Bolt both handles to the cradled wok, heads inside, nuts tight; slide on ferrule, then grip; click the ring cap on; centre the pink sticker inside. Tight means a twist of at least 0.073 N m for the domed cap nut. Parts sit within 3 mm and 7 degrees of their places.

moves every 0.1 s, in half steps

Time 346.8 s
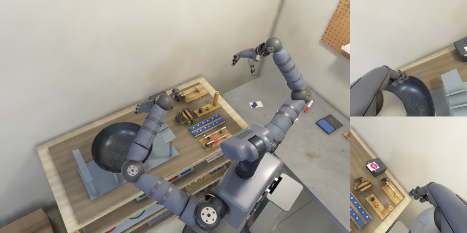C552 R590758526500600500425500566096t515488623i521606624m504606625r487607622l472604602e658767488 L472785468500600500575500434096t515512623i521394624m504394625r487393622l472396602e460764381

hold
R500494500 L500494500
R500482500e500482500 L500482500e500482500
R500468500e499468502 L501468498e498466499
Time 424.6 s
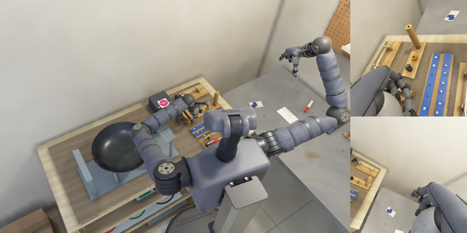C552 R635735505500600500466500594072t515488623i515606624m506544574r490540566l479539559e676744439 L532836509513597480480482404000t518464606i520448608m506456567r490458560l478460554e458788443

L406446447474450484500t500496499e416488453
L403452443475448482500t500496499i499503499e417490445
L403456443479448479500t501495498i500503498m500500499r500500499l501500499e418494434
L421470451484458482500i500504498m500499498r500499498l501500498
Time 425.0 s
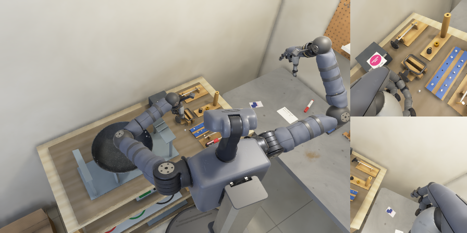C552 R635735505500600500466500594072t515488623i515606624m506544574r490540566l479539559e676744439 L512824497536590474514467406000t517461606i519450607m506456566r490458558l478459553e440786431

L461488474491478491500t501495498l500499498
L492500494m500499498r500499498
hold
Lt500498500i500501500
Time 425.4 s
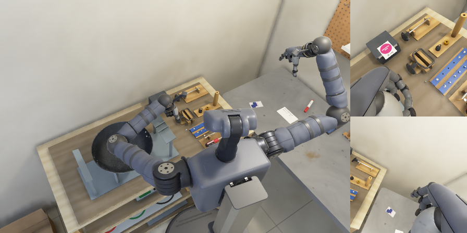C552 R635735505500600500466500594072t515488623i515606624m506544574r490540566l479539559e676744439 L508823494542587474521463410000t518461606i519450607m506455563r490457556l478458551e436786427

Lm500501501r500501501l501501501
Lt500499499i500501499m500501503r500501503l501501502
L502502501502504501500i500500499m500500502r500501502
L514512508504514506500t501502500i500496500m500500502r500501502l500500503
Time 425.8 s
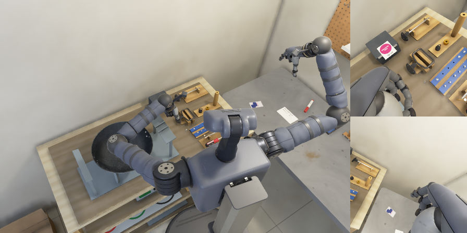C552 R634735505500600500466500594072t515488623i515606624m506544574r490540566l479539559e676744439 L508823494541587474520463409000t517461606i519449607m506456565r490458558l479459553e436786427

L528526515508526510500t500507501i499490501m500503505r500500502l500501503
L541538521513538515500t500509501i498487501m500501505r500502507
L548548526518548519500t500507500l500501502
L551552527522552519500i499495500m500500502l500500502
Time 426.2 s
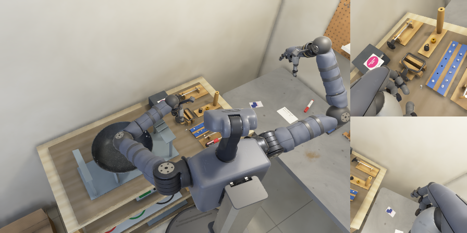C552 R635735505500600500466500594072t515488623i515606624m506544574r490540566l479539559e676744439 L515831498524593473498473404007t517469607i518437608m506457570r490460564l478460556e443788433

L552552526524552515500m500500502l500500502
L552552526525552513500i500500499m500500502
L550552525526552510500m500500502l500500502e533516515
L549552522527552508500m500500502e530516511
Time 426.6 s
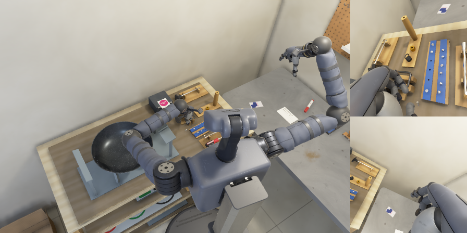C552 R635735505500600500466500594072t515488623i515606624m506544574r490540566l479539559e676744439 L526843504505599485462488408009t518470606i518435608m506457572r490460566l478460558e452792438

L546554521526548505500m500499502e527520508
L534556517521536503500l501501501
L519554511513522499500
L509544504507510499500
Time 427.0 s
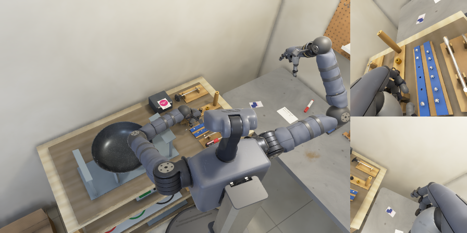C552 R635735505500600500466500594072t515488623i515606624m506544574r490540566l479539559e676744439 L533854509500600499438499421009t518470606i518435608m506456574r490460566l479461560e457797439

L503532499
L498516499
L498504499
hold
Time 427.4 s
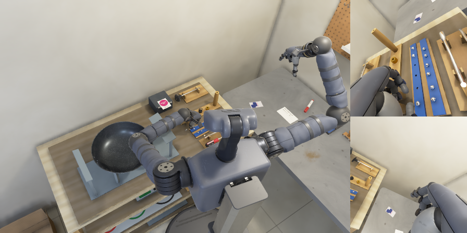C552 R635735505500600500466500594072t515488623i515606624m506544574r490540566l479539559e676744439 L533859509500600500437500422009t518470606i518435608m506456574r490460566l479461560e458799438

hold
hold
Le498480510
L500500500e496462518
Le495454520
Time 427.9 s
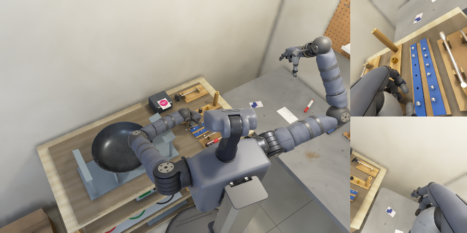C552 R635735505500600500466500594072t515488623i515606624m506544574r490540566l479539559e676744439 L533859509500600500438500422009t518470606i518435608m506456574r490460566l479461560e457795440

Le498464514
hold
hold
hold
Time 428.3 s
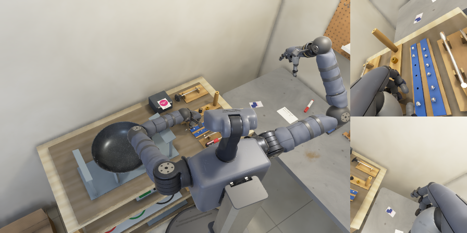C552 R635735505500600500466500594072t515488623i515606624m506544574r490540566l479539559e676744439 L533859509500600500438500422009t518470606i518435608m506456574r490460566l479461560e457790442

L500514500
L499528502
L499536502
L499536502
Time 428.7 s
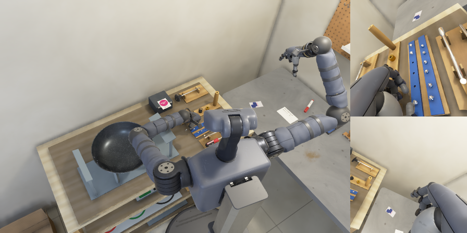C552 R635735505500600500466500594072t515488623i515606624m506544574r490540566l479539559e676744439 L533864509500600500438500422009t518470606i518435608m506456574r490460566l479461560e459793441

L500528500499500502500
L500514500
hold
hold
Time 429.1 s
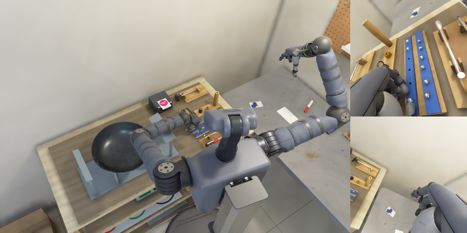C552 R635735505500600500466500594072t515488623i515606624m506544574r490540566l479539559e676744439 L533868509499600500438499422009t518470606i518435608m506456574r490460566l479461560e460795441

hold
Lt500495500i501505500
hold
hold
L498500499i500505500
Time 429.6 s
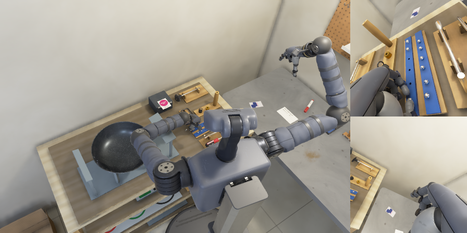C552 R635735505500600500466500594072t515488623i515606624m506544574r490540566l479539559e676744439 L533868509499600500438499422002t518466606i519440608m506456574r490460566l479461560e460795441

Lt500499500i500505500
Lt500499500i500505500
Lt500498500i501505500
Lt500499500i501505500
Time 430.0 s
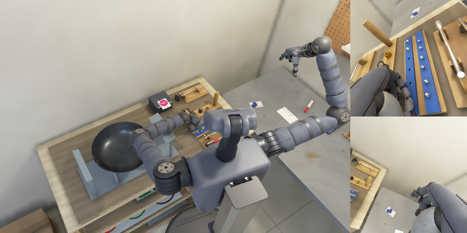C552 R635735505500600500466500594072t515488623i515606624m506544574r490540566l479539559e676744439 L533868509499600500438500422000t518464607i519446608m506456574r490460566l479461560e460795441

Lt500500499i500501499m500500499l500500499
Lt500499498i500501498m500500497r500499498l500500498
Lt500497498i500502498r500500497l500500497
Lt500496499m500500497
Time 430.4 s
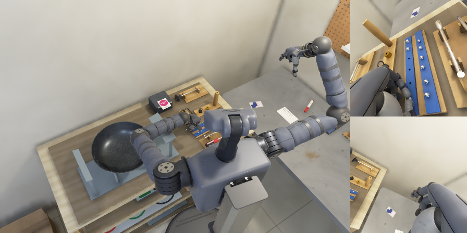C552 R635735505500600500466500594072t515488623i515606624m506544574r490540566l479539559e676744439 L533868509499600500438499422000t517465606i519446607m506456572r490460564l479461557e460795441

Lt500497500i500502500m500500497r500500497l500500498
Lm500500497l500499498
hold
Lr499499499
L500498500
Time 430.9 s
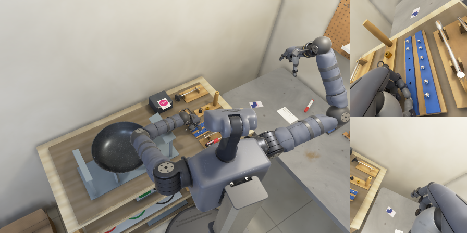C552 R635735505500600500466500594072t515488623i515606624m506544574r490540566l479539559e676744439 L533868509499600500438500422000t517463606i519446608m506456569r490460561l478460555e460795441

hold
L500496500i500503498
hold
hold
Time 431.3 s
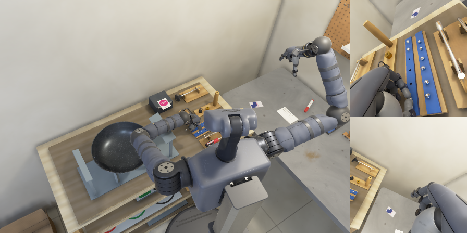C552 R635735505500600500466500594072t515488623i515606624m506544574r490540566l479539559e676744439 L533867509499600500438500422000t517463606i519446608m506456568r490459561l478460555e460795441

hold
hold
hold
Lt500497499
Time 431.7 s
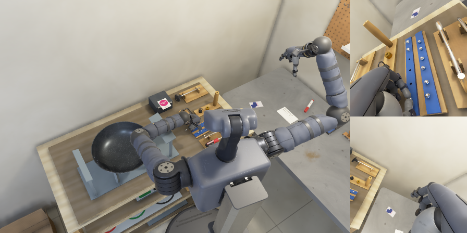C552 R635735505500600500466500594072t515488623i515606624m506544574r490540566l479539559e676744439 L533867509499600500438500422000t517463606i519447608m506456568r490459561l478460555e460795441

Lm500500499r500499499
Ll501500499
hold
Lm500500499
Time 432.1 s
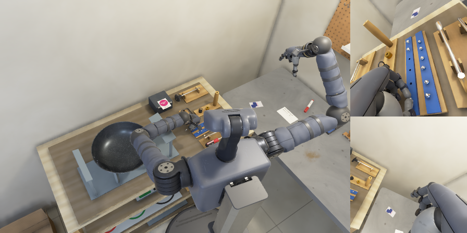C552 R635735505500600500466500594072t515488623i515606624m506544574r490540566l479539559e676744439 L533867509499600500438499422000t517463606i519447608m506456567r490458560l479460554e460795441

hold
hold
L500496500t501497499i501504498r500500499
Lm500500499l500499499
L500494500
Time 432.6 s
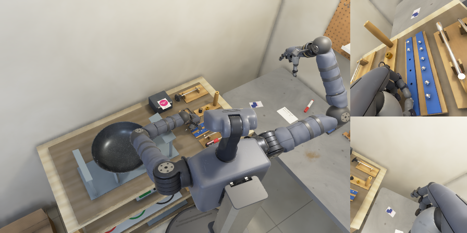C552 R635735505500600500466500594072t515488623i515606624m506544574r490540566l479539559e676744439 L533866509499600500438500422000t518463606i519447608m507456566r490459559l479459554e460795441

L500494500
L500492500
L500492500
L498494499
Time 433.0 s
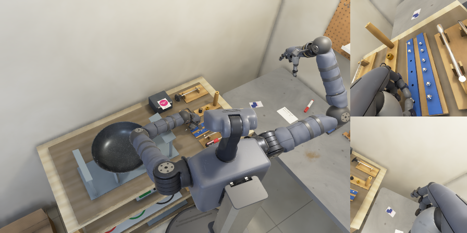C552 R635735505500600500466500594072t515488623i515606624m506544574r490540566l479539559e676744439 L533865509499600500438500422000t518463606i519447608m507456566r490459559l478459553e459794441

hold
hold
hold
L500486500
L500470500
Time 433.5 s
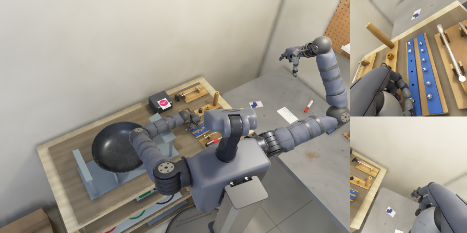C552 R635735505500600500466500594072t515488623i515606624m506544574r490540566l479539559e676744439 L533864509499600500438499422000t518463606i519447608m507456566r490459559l478459553e459793441

L496452500498498499500e486470507
L487440499495492498500e480464504
L470434499488478497500e474462499
L450434499480464495500e468462494
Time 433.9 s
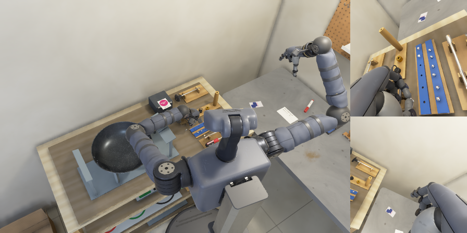C552 R635735505500600500466500594072t515488623i515606624m506544574r490540566l479539559e676744439 L530852509501600496444497417000t518463606i519447608m507456566r490459559l478459553e454786442

L441436500476456496500
L436436500476454496500t500496498r500499499
L434440495477454492500m500500499l500500499
L434444490478454490500
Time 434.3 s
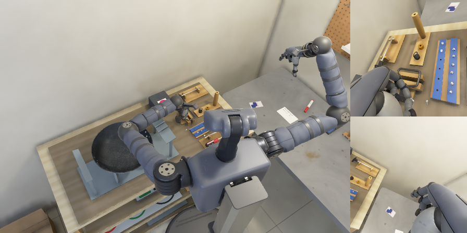C552 R635735505500600500466500594072t515488623i515606624m506544574r490540566l479539559e676744439 L517838508510597480474483405000t517463606i519447608m507456566r490458558l478459553e447779439

L434448486477454487500t501496498
L434450486478454486500m500500501r500500501l501500501e459476470
L434454481481456485500e455476464
L434458477483456484500e455482460
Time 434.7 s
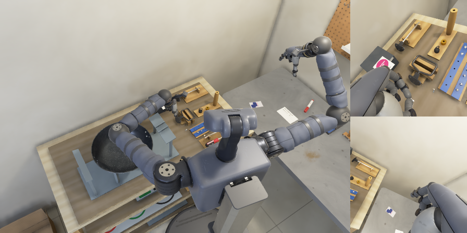C552 R635735505500600500466500594072t515488623i515606624m506544574r490540566l479539559e676744439 L503827504529592472505469405000t518463606i519447608m507456566r490458559l479459553e438774432

L433466468484454482500e451492449
L434474461485454480500e448498439
L433480459488454479500e449500433
L432480456488454477500e449496424
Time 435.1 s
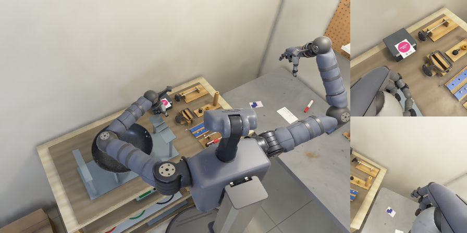C552 R635735505500600500466500594072t515488623i515606624m506544574r490540566l479539559e676744439 L490820497551583477532457415000t518463606i519447608m507456566r490458559l479459554e426773419

L433486448491456476500
L434494442495456478500
L436500438495454476500
L435502435498454475500
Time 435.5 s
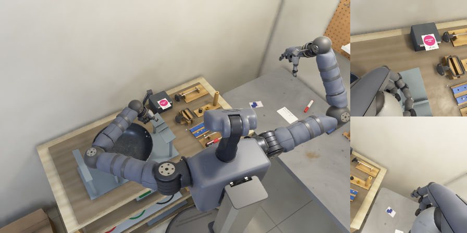C552 R635735505500600500466500594072t515488623i515606624m506544574r490540566l479539559e676744439 L476818485570571495550446432000t518463606i519447608m507456566r490458559l479459554e416773399

L436506432500456476500
L436508427502456477500
L438514424504454476500
L440516423506454476500
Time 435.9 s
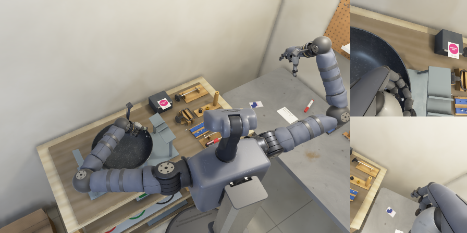C552 R634735505500600500466500594072t515488623i515606624m506544574r490540566l479539559e676744439 L462819471579557523560437450000t518463606i519447608m507456566r490458559l479459554e412771371

L453518433507460479500
L470520449506468483500
L504526482502482490500
L533528508500494496500
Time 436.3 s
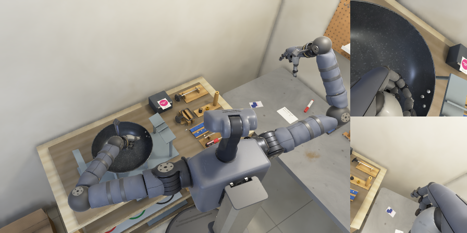C552 R635735504500600500466500594072t515488623i515606624m506544574r490540566l479539559e676744439 L456823461578546544562431462000t518463606i519447608m507456566r490458559l479459554e414767355

L540524518
L528518515
L515510507
hold
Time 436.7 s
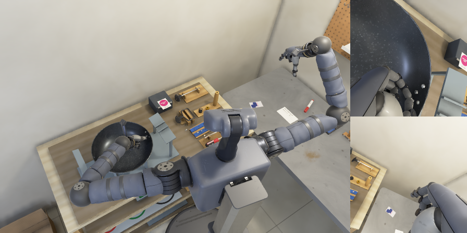C552 R635735505500600500466500594072t515488623i515606624m506544574r490540566l479539559e676744439 L463827464578545544561430463000t518463606i519447608m507456566r490458559l479459554e413770360

hold
hold
L505502504499498502500
L510504507
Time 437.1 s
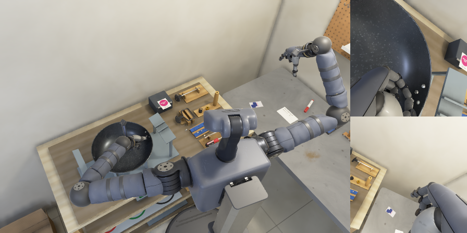C552 R635735505500600500466500594072t515488623i515606624m506544574r490540566l479539559e676744439 L463827464577546544562431463000t518463606i519447608m507456566r490458559l479459554e413770360

L512506508500500504500
L510506507
L508504506499500502500
L508504506
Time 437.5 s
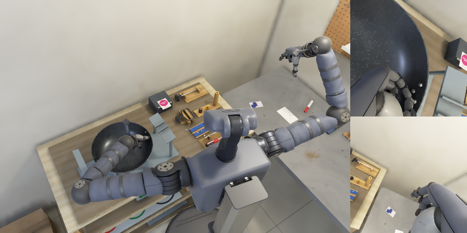C552 R635735505500600500466500594072t515488623i515606624m506544574r490540566l479539559e676744439 L465829465576547544563432463000t518463606i519447608m507456566r490458559l479459554e413772363

L507502503
L504502502
L504500502
hold
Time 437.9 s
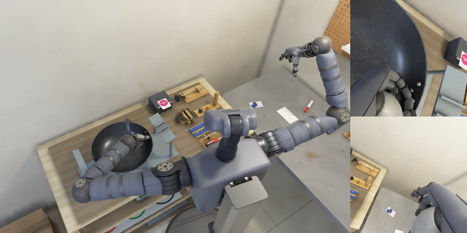C552 R635735505500600500466500594072t515488623i515606624m506544574r490540566l479539559e676744439 L466829466576548544564432463000t518463606i519447608m507456566r490458559l479459554e413773364

L502502501
hold
L500502500
L500502500
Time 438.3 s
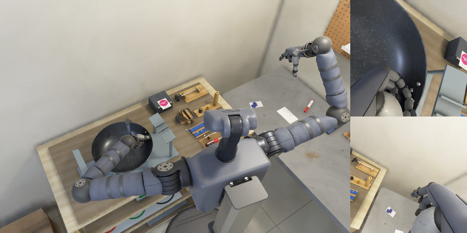C552 R634735505500600500466500594072t515488623i515606624m506544574r490540566l479539559e676744439 L467829466576547544563432463000t518463606i519447608m507456566r490458559l479459554e413773365

L501504498
hold
hold
L500500500
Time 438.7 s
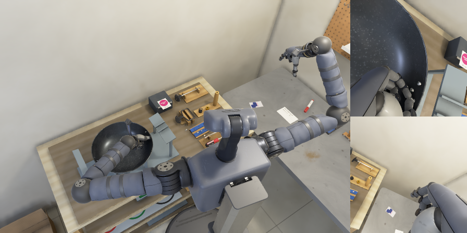C552 R635735505500600500466500594072t515488623i515606624m506544574r490540566l479539559e676744439 L467830466576547544563432463000t518463606i519447608m507456566r490458559l479459554e413773365

L502498501
hold
hold
L499498502
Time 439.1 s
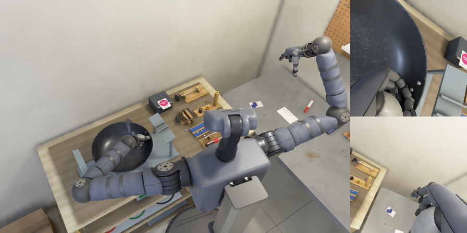C552 R635735505500600500466500594072t515488623i515606624m506544574r490540566l479539559e676744439 L467830466576548544563432464000t518463606i519447608m507456566r490458559l479459554e413773365

hold
L500500500
hold
L500502500
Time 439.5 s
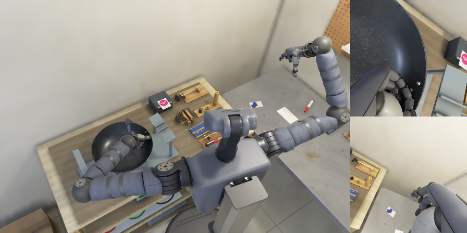C552 R635735505500600500466500594072t515488623i515606624m506544574r490540566l479539559e676744439 L467830466576547544563432463000t518463606i519447608m507456566r490458559l479459554e413773365

L500502500
hold
hold
hold
hold
